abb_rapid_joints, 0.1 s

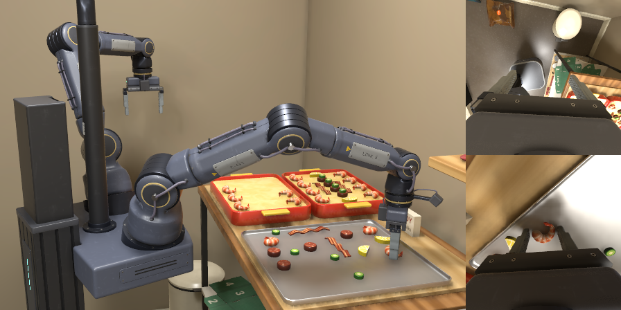R joints 39 50 20 53 -35 71 35, 546 -519 30, 0 0 -100, -80 -60 0, 58. L joints -10 -7 -31 95 -23 84 54, 310 432 265, 0 0 -100, 96 -27 0, 110. Torso joints 517. Base. Camera -488 -1331 601, 54 80 -25, 83 -56 0
T_ROB_R: MoveAbsJ [38.9,50.4,19.5,53.4,-34.6,71.2,35.4], vmax, fine, tool0;
T_ROB_R: g_MoveTo 58.0;
T_ROB_L: MoveAbsJ [-9.7,-7.4,-31.0,95.1,-22.6,83.9,54.1], vmax, fine, tool0;
T_ROB_L: g_MoveTo 110.0;
Set_torso [517.5];
Set_base [0.0,0.0,0.0];

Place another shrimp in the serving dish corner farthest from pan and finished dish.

T_ROB_R: g_MoveTo 43.0;
Set_base [-0.1,0.2,0.0];
